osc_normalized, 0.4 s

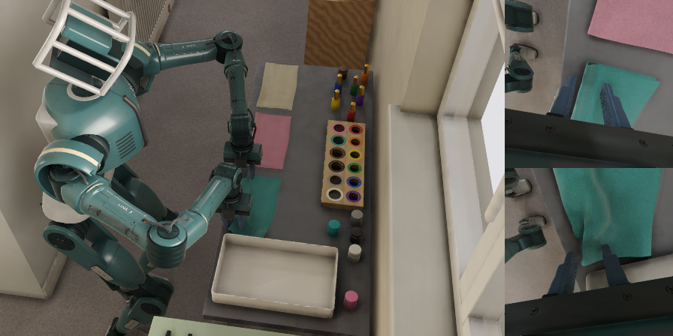R 418 -90 35, 5 0 -100, 100 0 5, 34. L 418 104 32, 5 1 -100, 100 0 5, 34. Base. Camera 632 -1071 1399, -11 66 -75, 99 16 0

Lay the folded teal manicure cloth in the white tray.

[0.002, -0.001, -0.081, 0.000, 0.000, 0.000, 0.37, -0.003, 0.000, -0.075, 0.000, 0.000, 0.000, 0.37, 0.000, 0.000, 0.000]
